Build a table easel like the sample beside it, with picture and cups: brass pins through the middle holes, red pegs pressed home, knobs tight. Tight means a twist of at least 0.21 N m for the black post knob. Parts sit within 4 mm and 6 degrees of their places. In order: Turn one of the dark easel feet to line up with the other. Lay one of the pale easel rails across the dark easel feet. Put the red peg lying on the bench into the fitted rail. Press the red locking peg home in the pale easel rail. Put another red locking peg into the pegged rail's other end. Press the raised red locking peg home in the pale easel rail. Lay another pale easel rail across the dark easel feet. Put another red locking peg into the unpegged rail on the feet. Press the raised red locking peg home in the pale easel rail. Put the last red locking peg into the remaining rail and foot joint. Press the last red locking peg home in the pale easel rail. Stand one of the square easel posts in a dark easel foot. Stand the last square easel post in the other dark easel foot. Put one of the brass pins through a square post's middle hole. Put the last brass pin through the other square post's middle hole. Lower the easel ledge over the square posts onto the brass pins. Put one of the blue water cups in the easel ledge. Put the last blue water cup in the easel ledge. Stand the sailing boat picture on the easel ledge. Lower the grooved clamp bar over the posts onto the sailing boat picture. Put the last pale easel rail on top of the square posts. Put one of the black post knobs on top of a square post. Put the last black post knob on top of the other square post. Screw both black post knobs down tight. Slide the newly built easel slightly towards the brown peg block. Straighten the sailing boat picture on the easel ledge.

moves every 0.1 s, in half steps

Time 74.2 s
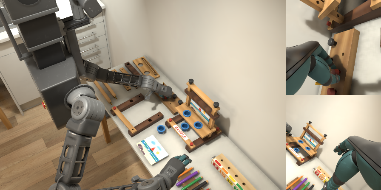C547 R523750383526590533556457571096t515488623i521606624m504606625r487607622e418752358 L523833553505590542401499513006t515469625i516440626m506457574r490460566e409774552

Lt501489496i502513495m500500497r500500497
Lt501488497i502512496m500500497r500500497
L500494500i502512496m500500497r500500497
L500482500m500500497r500500497
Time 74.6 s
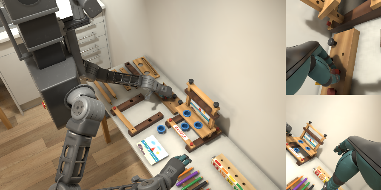C547 R523750383526590533556457571096t515488623i521606624m504606625r487607622e418752358 L523832553505590542401499513005t515468624i516441626m506456571r490460562e409774553

L498464499m500500497r500500497e496496514
L494446494500498500500i502512496m500500497r500500497e494496518
L479446476500492500500
L456464444500482500500m500500497r500499498
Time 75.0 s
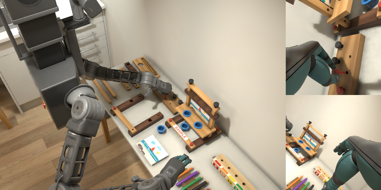C547 R523750383526590533555457571096t515488623i521606624m504606625r487607622e418752358 L521823552504590542401500511005t515468624i516441625m506456567r490460559e407774555

L436484419500474500500
L431492411500472500500m500500497r500499498
L430494413500472500500
L432494414502472501500
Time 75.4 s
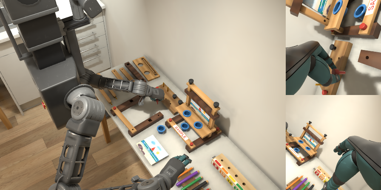C547 R523750383526590533556457571096t515488623i521606624m504606625r487607622e418752358 L507820534497591542400500492005t515468624i516441625m507456564r490459557e400781544

L431496411502472501500m500499499r500498499
L431496411500472500500e479514441
L430496413499472502500e482510448
L430494413499472502500e497504466
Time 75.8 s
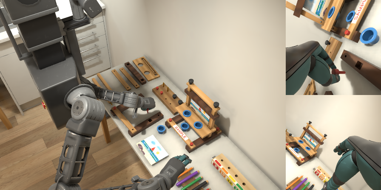C547 R523750383526590533556457571096t515488623i521606624m504606625r487607622e418752358 L491819515488591541404500471006t515468624i516441625m507455563r490457556e394784532

L431494411500472500500e513498482
L432492414502472501500e525494489
L437500421501474503500e529492487
L445512431499478502500e527492486
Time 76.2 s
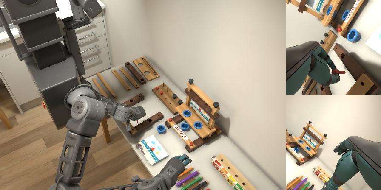C547 R523750383526590533556457571096t515488623i521606624m504606625r487607622e418752358 L477818497480591538412500453006t515468624i516441625m507455563r490457555e398783529

L463520453500484500500e521492492
L483522478e514494499
L496516495e512496507
L500510500499500502500e511496509
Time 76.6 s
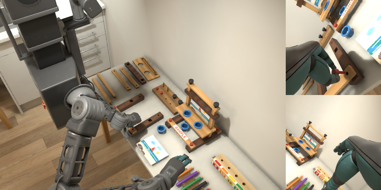C547 R523750383526590533555457571096t515488623i521606624m504606625r487607622e418752358 L472822491478591536415501447006t515468624i516441625m507455563r490457555e401782528

Le509496508
hold
hold
hold
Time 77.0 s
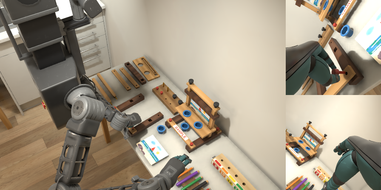C547 R523750383526590533556457571096t515488623i521606624m504606625r487607622e418752358 L472822491478591536415500447006t515468624i516441625m507455563r490457555e402782529

L500500500498500503500e507498504
L502500501497500505500e511496509
L502500504497500505500e513494510
L501502503497500505500e513494510
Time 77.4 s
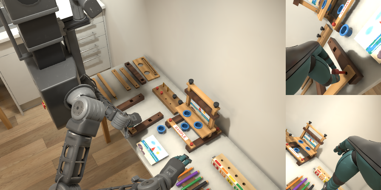C547 R523750383526590533556457571096t515488623i521606624m504606625r487607622e418752358 L472823491475590535415497447006t515468624i516441625m507455563r490457555e404781531

L500502500497500505500e513494510
L502502501497500505500e513494510
L502504501e511494509
L500508500e509494508
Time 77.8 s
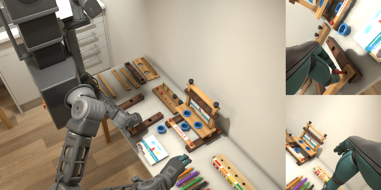C547 R523750383526590533556457571096t515488623i521606624m504606625r487607622e418752358 L472823491472590533416493447006t515468624i516441625m507455563r490457555e407780533

L498510499e506496506
L500512500
L502512501
L503510502
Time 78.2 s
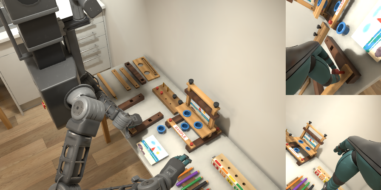C547 R523750383526590533556457571096t515488623i521606624m504606625r487607622e418752358 L472826491472590533416493447006t515468624i516441625m507455563r490457555e407779533

L502510501
L500510500
L498512499
L500498500
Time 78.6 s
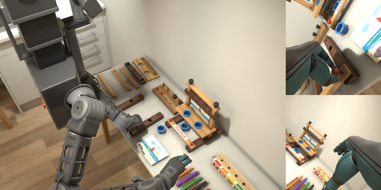C547 R523750383526590533556457571096t515488623i521606624m504606625r487607622e418752358 L472827491472590533416493447005t514468624i516441625m507455563r490457555e407779533

hold
hold
hold
Lt502488496
hold
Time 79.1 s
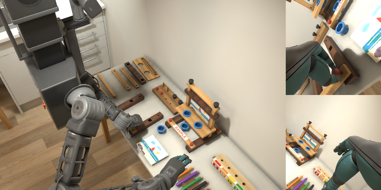C547 R523750383526590533556457571096t515488623i521606624m504606625r487607622e418752358 L472827491472590533416493447005t515468624i516441625m507455563r490457555e407779533

Lt501492498i501507498
Lt500499500i500501500
Lt500502500i500498500
Lt500504500i500496500
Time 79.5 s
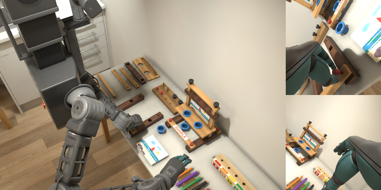C547 R523750383526590533556457571096t515488623i521606624m504606625r487607622e418752358 L472827491472590533416493447007t515470624i516440626m507455563r490457555e407779533

Lt500508500i500491500m500500502r500501502
L500500500t500509500i499489500m500499504r500501505
Lt500506500m500502507r500501505
Lm500502508r500501505
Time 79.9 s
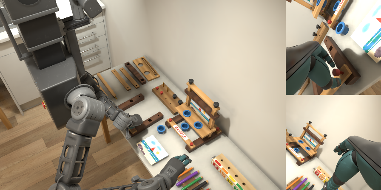C547 R523750383526590533556457571096t515488623i521606624m504606625r487607622e418752358 L472827491472590533416493447021t515479624i515429626m507455567r490458560e407779533

Lr500501505
Lm500500504r500501504
L499498502r500501503
L500494500
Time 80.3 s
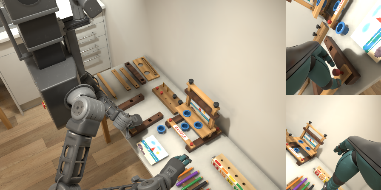C547 R523750383526590533556457571096t515488623i521606624m504606625r487607622e418752358 L472826491472590533416493447022t515479624i515427626m507457574r490459565e407779533

L500490500
L500488500
L500488500498500499500
L496488500495500497500
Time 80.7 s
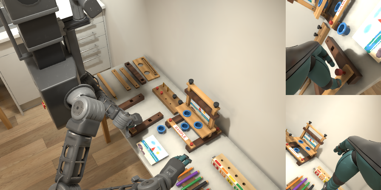C547 R523750383526590533556457571096t515488623i521606624m504606625r487607622e418752358 L472824491472590532415493447022t515479624i515427626m507457574r490460566e407779534

L494488499493500496500
L494490499492500493500
L494490499492498493500
L494490499492498493500
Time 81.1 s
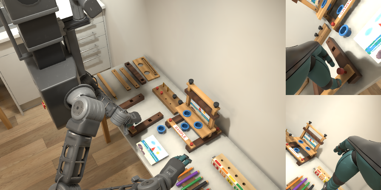C547 R523750383526590533556457571096t515488623i521606624m504606625r487607622e418752358 L471822491476593527415494447022t515479624i515427626m507457574r490460566e405780536

L492492498489500491500
L490496497488500488500
L487498499486500487500
L486498496485500486500
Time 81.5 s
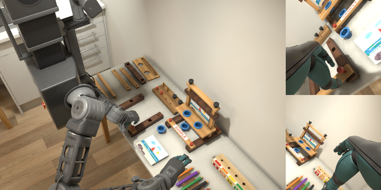C547 R523750383526590533556457571096t515488623i521606624m504606625r487607622e418752358 L469821490483597519415496447022t515479624i515427626m507457574r490460566e400782539

L488498497484498488500
L488498497484498488500
L489498498485500486500
L489498498486500487500e476502525
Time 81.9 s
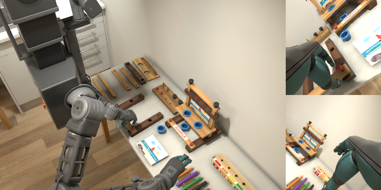C547 R523750383526590533556457571096t515488623i521606624m504606625r487607622e418752358 L467820489493599507415498447022t515479624i515427626m507457574r490460566e393783544

L490504497489498491500
L494508499491498492500
L494510499492500493500
L496512500
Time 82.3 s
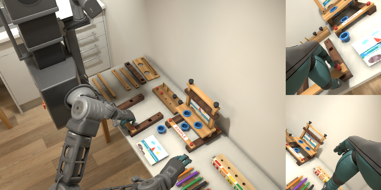C547 R523750383526590533556457571096t515488623i521606624m504606625r487607622e418752358 L466822488499600500416499446022t515479624i515427626m507457574r490460566e389783547

L498512499
L498512499
L497514501
L495516501
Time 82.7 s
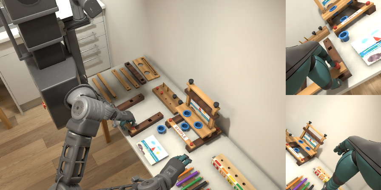C547 R523750383526590533555457571096t515488623i521606624m504606625r487607622e418752358 L465824488500600500415500447022t515479624i515428626m507457574r490460566e388783547

L497516501
L496518500
L493522500
L493526500
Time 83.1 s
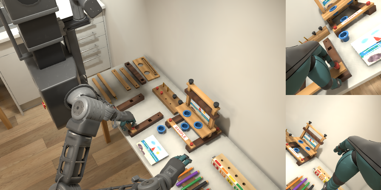C547 R523750383527590533555457571096t515488623i521606624m504606625r487607622e418752358 L466825488501600500416501447022t515479624i515428625m507457574r490460566e388783547

L493528500
L495524501
L495522501
L495520501
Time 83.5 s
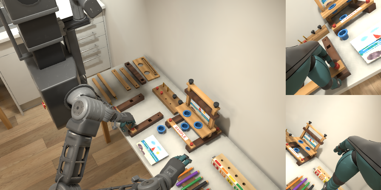C547 R523750383526590533556457571096t515488623i521606624m504606625r487607622e418752358 L465827488501600500415501447021t515479624i515429625m507457574r490460566e387784547

L495516501i500498501
L496510500i500497501
L496506500i500496501
L497502501
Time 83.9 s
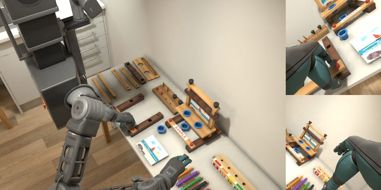C547 R523750383526590533556457571096t515488623i521606624m504606625r487607622e418752358 L465827488500600500415500447022t515479624i515428625m507457574r490460566e387784547

L500496500
L500492500
L502488501
L502488501i500501500e507496504
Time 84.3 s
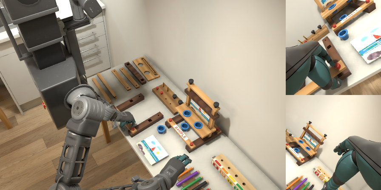C547 R523750383526590533556457571096t515488623i521606624m504606625r487607622e418752358 L465825488499600500415499447023t515479624i515426626m507457574r490460566e388784547

L503488499i500502500e509496505
L501488498
L498488499
L500488500
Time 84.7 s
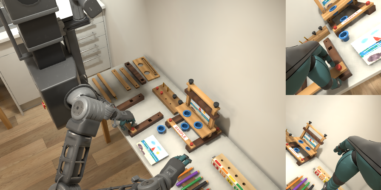C547 R523750383526590533556457571096t515488623i521606624m504606625r487607622e418752358 L465823488499600500415499447022t515479624i515428626m507457574r490460566e389783547

L500490500
L500494500
L500498500
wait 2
L500490500
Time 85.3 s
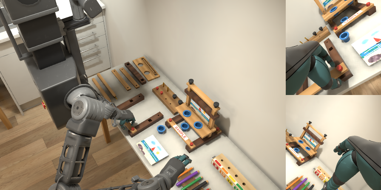C547 R523750383526590533556457571096t515488623i521606624m504606625r487607622e418752358 L465822488499600500415499447022t515479624i515428626m507457574r490460566e389783547

L500480500
L500476500
L500478500
L500486500
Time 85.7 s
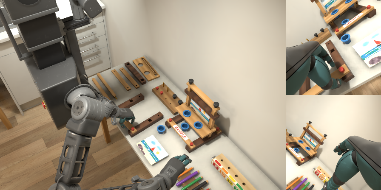C547 R523750383526590533556457571096t515488623i521606624m504606625r487607622e418752358 L465817488499600500415499447022t515479624i515428626m507457574r490460566e390783547

hold
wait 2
Li500498500m499500501
Lt500507501i501490501m499499511
Lt500519501i502481501m498489532
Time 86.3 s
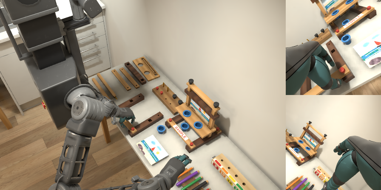C547 R523750383526590533556457571096t515488623i521606624m504606625r487607622e418752358 L465816488499600500415499447025t515481625i515424626m506457578r490460566e390783547

Lt500528499i505475499m498460546
Lt500525497i507478497m500441536
Li506486498m502455516
Lm502474502
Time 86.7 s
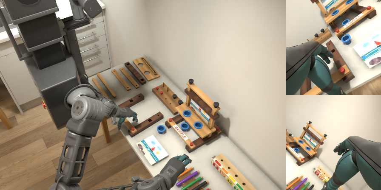C547 R523750383526590533556457571096t515488623i521606624m504606625r487607622e418752358 L465816488499600500415499447096t515510623i522396624m505403626r490460566e390783547

hold
hold
L496502519t500484502i500514502m500511500
L492504542t500482502i500516501
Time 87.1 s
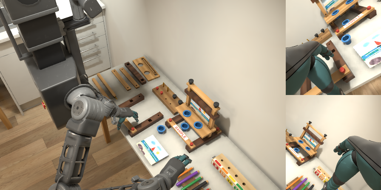C547 R523750383526590533556457571096t515488623i521606624m504606625r487607622e418752358 L465817489499600500415499447096t515508623i523398625m506397626r490460566e389783548

L487508574t500484501i500513500m500511500e468486562
L484510595501500498500t500488500i500510500m500511500e456478579
L483512608t500487500i500512500m500512500e446470584
L479512611501500498500t500492500i500512500m500512500e441464581
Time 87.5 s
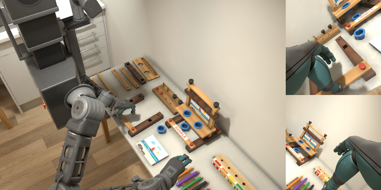C547 R523750383526590533555457571096t515488623i521606624m504606625r487607622e418752358 L462819508500600500415500447058t515488625i523417626m506414626r490460566e380779563

L480512609501500498500t500496500i500505500m500506500e440458578
L482512610501500498500t500498500i500503500m500505500e442454575
L482512610501500498500m500501500e443448569
L482512610501500498500t501493499i500505499m500504499r500500498e443444562
